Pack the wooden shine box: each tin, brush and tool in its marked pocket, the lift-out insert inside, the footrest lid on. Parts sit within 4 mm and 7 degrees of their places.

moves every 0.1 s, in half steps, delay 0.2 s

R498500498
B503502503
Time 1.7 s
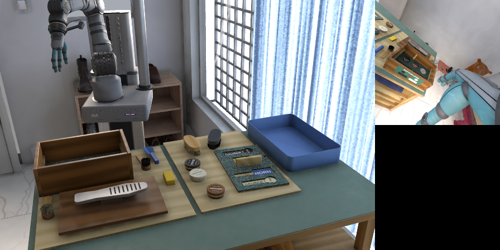C524 R384587580500600500501500400081t513490603i518589604m503590605e393548683

B512508511
R501500496 B524515522
B536523533
B544529541
B550534547
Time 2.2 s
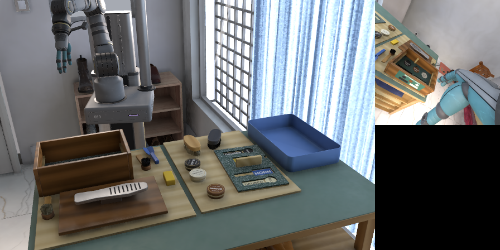C524 R394587571500600500506500400081t513490603i518589604m503590605e398547674

B553536550
B553536550
B550534547
B544529541
B536523533
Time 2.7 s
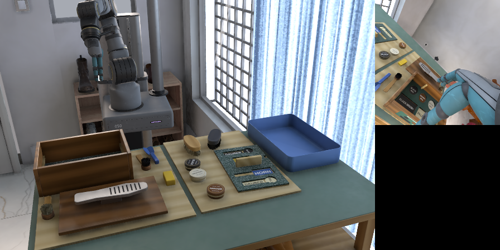C524 R432587545500600500523500403081t513490603i518589604m503590605e417548647

B525516523
B513508512
hold
hold
hold
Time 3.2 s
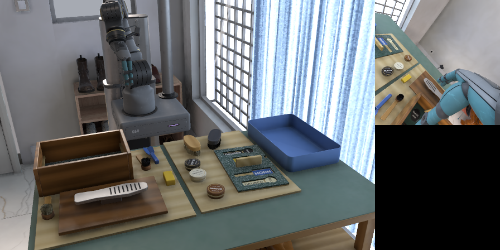C524 R449587536500600500531500405081t513490603i518589604m503590605e426548637

hold
R510510490500502500500t500501500i500499500m500499500
R521520480500504500500t500505501i500495501m500495500
R542540464500508500500t500504501i500495501
R560556452500512500500t500508501i500493501m500495500
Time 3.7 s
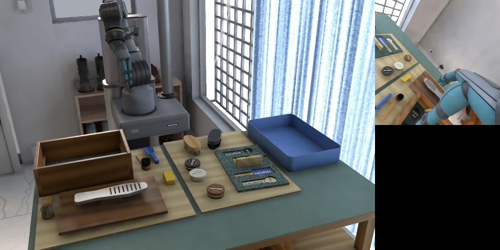C524 R449587536500600500530500405081t513491604i518587605m503588605e427547637

R577572439500516500500i500495500m500495500
R590584429500518500500m500495500
R595590424500520500500t500509501i500495501
R598594423500520500500t500500499i500499500
R599594421498520499500t500499500i500501500
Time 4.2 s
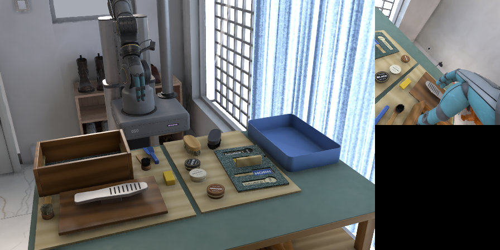C524 R463600525499600500520500402068t513500605i518579605m503581605e436542624

R599594421498518499500
R601594422499518497500
R601594422499520497500
R602594420498520499500
R602594420498520499500
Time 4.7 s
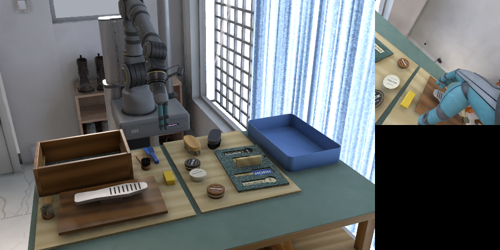C524 R482618510499600501507501400069t513499605i518580605m503580605e450542603

R602594420498520499500
R599594421498520499500
R599594421498520499500
R596592422497520501500
R588584428497518501500
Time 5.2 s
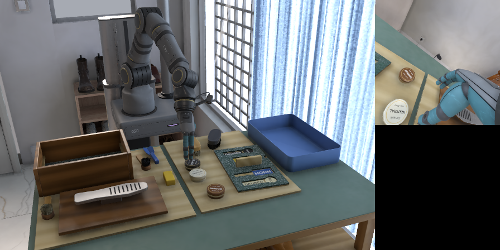C524 R501636495500600501494501400069t513499605i518580605m503580605e468554584

R578572437497516501500
R561556450498512499500
R546542464498510499500
R526526478
R513512489
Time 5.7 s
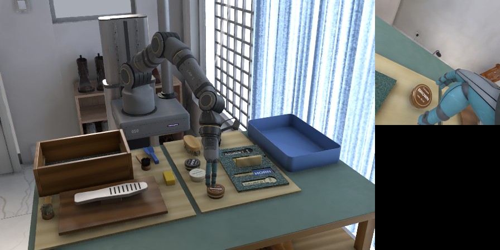C524 R515649483499600501484501401069t513499605i518580605m503580605e480572572

hold
hold
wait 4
R497498498
hold
hold
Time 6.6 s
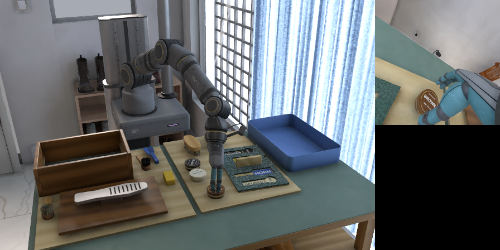C524 R517651482500600500482500402069t513499605i518580605m503580605e481575571

R498498499
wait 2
R496504500
R493512500
R491524499
R491530499t500501500i500498500m500497500
R493530500t500504500i500496500m500495500
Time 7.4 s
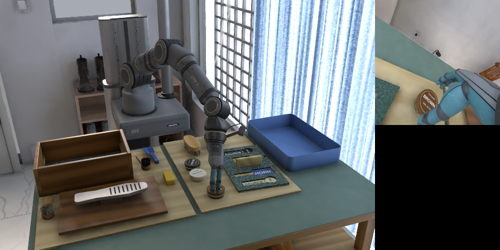C524 R516652482500600500482500402069t513499605i518580605m503580605e481576571

R496526500i500496500m500495500
R497516501i500496500m500495500
Rt500503500i500496500m500495500
Rt500503500i500496500m500495500
Rt500503500i500495500m500495500
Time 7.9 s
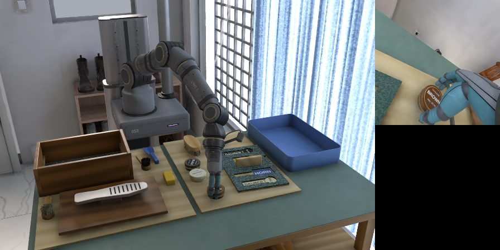C524 R516657482500600500482500402060t513503605i518575605m504574605e482577570

Rt500503500i500495500m500495500
Rt500503500i500495500m500495500
Rt500503500i500495500m500495500
Rt500498500i500495500m500501500
Rt500501500i500499500m500499500
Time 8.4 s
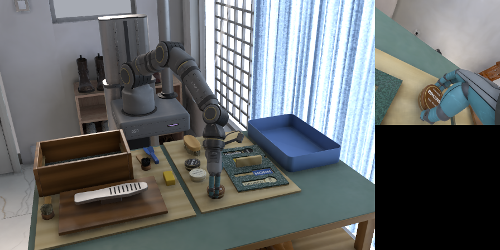C524 R516657482500600500482500402050t513506605i518568605m504567605e482577570

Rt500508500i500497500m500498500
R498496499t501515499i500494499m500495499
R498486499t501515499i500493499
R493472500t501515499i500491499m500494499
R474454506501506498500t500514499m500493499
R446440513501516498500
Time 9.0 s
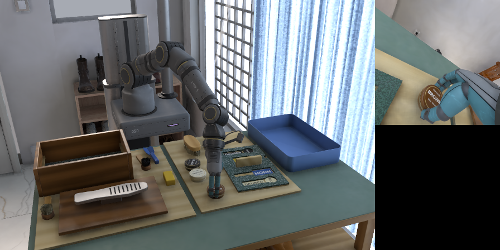C524 R516656482500600500482500402048t513507605i518567605m503567605e482577570

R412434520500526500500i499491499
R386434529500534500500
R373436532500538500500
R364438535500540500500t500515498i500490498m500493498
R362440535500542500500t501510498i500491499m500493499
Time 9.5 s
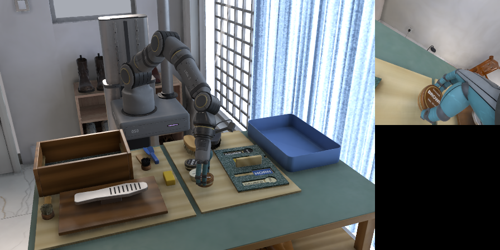C524 R503645485500600500470500405036t513514605i517562605m503563605e477565576

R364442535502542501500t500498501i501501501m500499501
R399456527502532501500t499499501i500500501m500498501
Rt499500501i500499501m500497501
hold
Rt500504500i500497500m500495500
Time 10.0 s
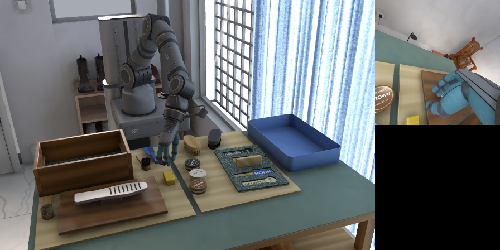C524 R479635491501600500447500415023t513521604i518556605m503558605e469555583

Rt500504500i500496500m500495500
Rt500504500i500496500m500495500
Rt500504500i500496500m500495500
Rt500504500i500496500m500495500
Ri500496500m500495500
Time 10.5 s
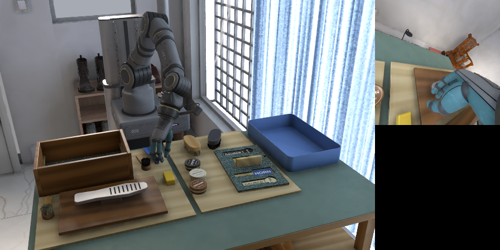C524 R477634492500600500445500416012t513526604i517551605m503550605e469555584

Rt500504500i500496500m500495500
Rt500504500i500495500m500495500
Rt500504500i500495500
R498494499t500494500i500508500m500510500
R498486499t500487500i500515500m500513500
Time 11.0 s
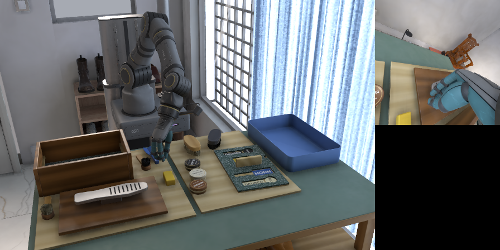C524 R477634492500600500445500416000t513532604i517545605m503543605e469555584

R505484499500502500500t500482500i500519500m500518500
R518490497500506500500t500481500i500520500m500517500
R537504496500512500500t500480500i500520500m500520500
R552522493500518500500t500482500i500518500m500520500
R565538492500522500500
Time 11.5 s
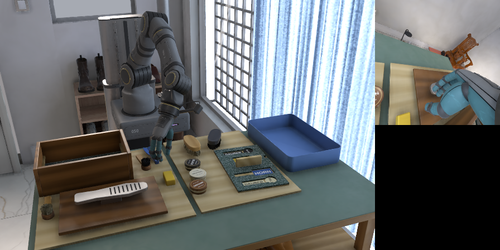C524 R479632491500600500444500417037t513514605i518565606m503562605e470555583

R573554489500526500500
R578562490500526500500
R573562489498524499500
R567556493498522499500
R557548494498518499500
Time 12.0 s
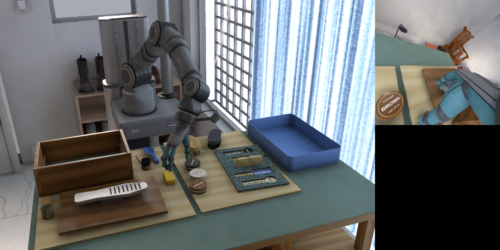C524 R492640490500600500432500427068t513499604i518580606m503579605e480566577

R544540496500516500500
R533530496500512500500
R523520497
hold
hold
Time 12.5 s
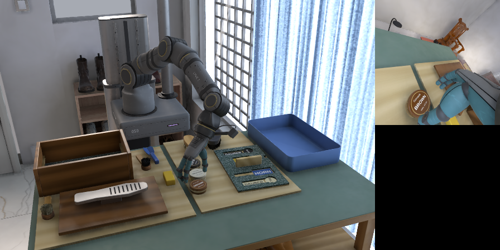C524 R502649489500600500424500435068t513499604i518580606m503579605e485577573

R500502500
hold
hold
R498506499
R497516498
R497528498501502498500
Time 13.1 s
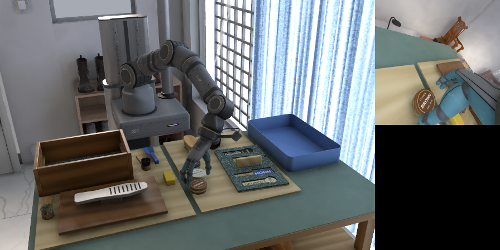C524 R503650489500600500424500435068t513499604i518580606m503579605e486578573

R497536498t500503500i500499500m500498500
R498534499t500505500i500497500m500495500
R498528499t500505500
R498518499t500505500i500497500m500495500
Rt500505500i500497500m500495500
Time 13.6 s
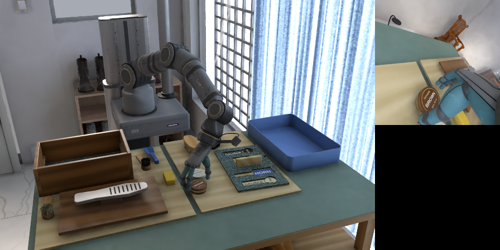C524 R503656488500600500423500436063t513502605i518578606m503577605e486581572

Rt500505500i500497500m500495500
Rt500505500i500497500m500495500
Rt500504500i500497500m500495500
Rt499500500i500497500m500498500
Ri500497500m500500499
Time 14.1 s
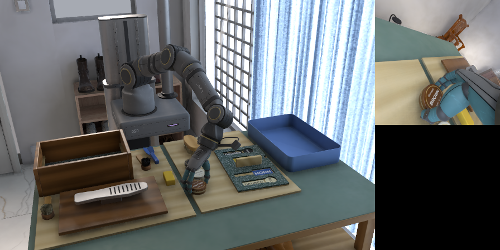C524 R503657488501600500423500436052t513508604i517574606m503570605e487581572

Ri500497500
Ri500496500
hold
R500496500t500502500i500501500
R500486500t501508500i500498500m500498501
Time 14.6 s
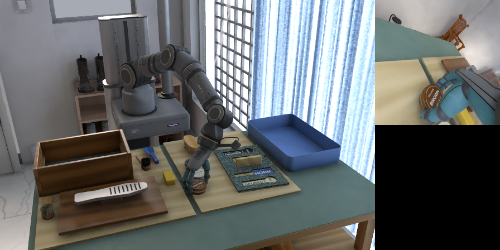C524 R503657488501600500423500436051t512507604i517570606m503570605e487581572

R495472501t501514499i500494499m500496500
R474452506500502500500t501514499i500492499m500495500
R450436510500504500500t501514499i500490499m500494499
R418426517500506500500t501514498m500493499
R396424523500508500500
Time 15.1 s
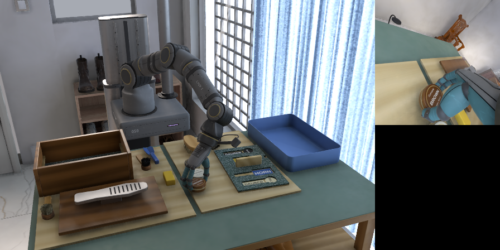C524 R501653489500600500423500436048t513509605i518570605m503569605e485577573

R380426527500508500500
R373426528500508500500
R370428529502508501500
R370428529502510501500
R369430530502510501500
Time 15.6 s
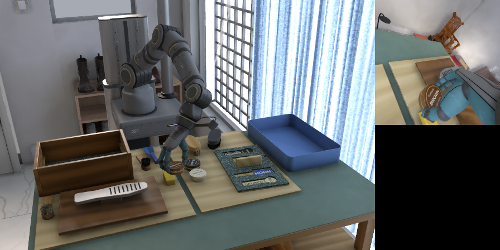C524 R481639493501600499420500440047t513509604i518569605m503569605e476561581

R367436529500510500500
R362452531500510500500
R357468530500510500500
R356484532502510501500
R354492533502512501500
